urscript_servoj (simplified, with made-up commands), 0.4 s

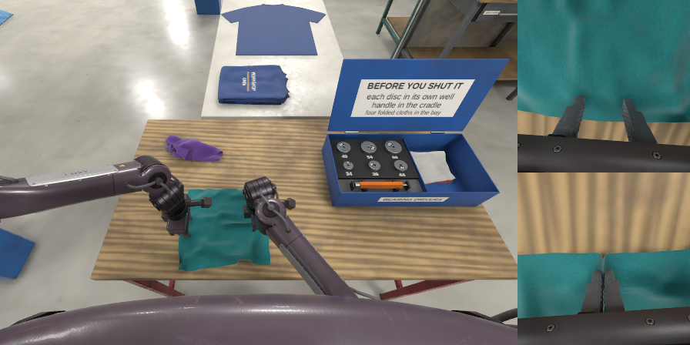R joints 5 -4 -35 81 14 -88 -72, 420 0 13, 0 0 -100, -100 -6 0, 2. L joints 63 48 -102 94 -58 -20 -134, 405 228 21, 0 0 -100, -100 -6 0, 46. Torso joints 911. Base. Head 0 56. Camera 126 2 749, 56 0 -83, 0 -100 0
right: servoj([0.0936, -0.0719, -0.6108, 1.4185, 0.2443, -1.5300, -1.2641])
right: rq_move(250)
left: servoj([1.0990, 0.8306, -1.7804, 1.6346, -1.0174, -0.3461, -2.3438])
left: rq_move(148)
set_torso([0.911])
set_base([0.000, 0.000, 0.0000])
set_head([-0.0010, 0.9788])

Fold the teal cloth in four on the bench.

right: servoj([0.0919, -0.0712, -0.6097, 1.4161, 0.2438, -1.5281, -1.2647])
right: rq_move(245)
left: servoj([1.0913, 0.8243, -1.7832, 1.6185, -1.0061, -0.3444, -2.3542])
set_base([0.000, 0.000, -0.0002])
